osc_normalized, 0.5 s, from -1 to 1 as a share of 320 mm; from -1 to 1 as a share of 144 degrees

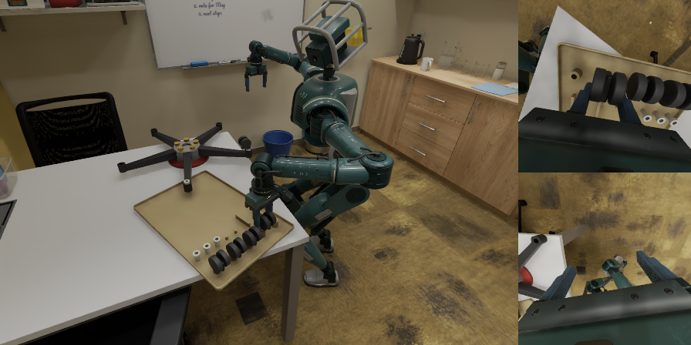R 368 -401 232, 1 0 -100, -70 -72 -1, 110. L 239 498 83, 0 -1 -100, 62 78 0, 43. Base. Camera 168 1187 733, 10 -82 -56, -99 -11 -1

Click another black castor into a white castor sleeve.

[0.000, 0.000, 0.000, 0.000, 0.000, 0.000, -1.00, 0.213, -0.132, 0.118, 0.005, -0.001, -0.250, 0.39, 0.000, 0.000, 0.000]
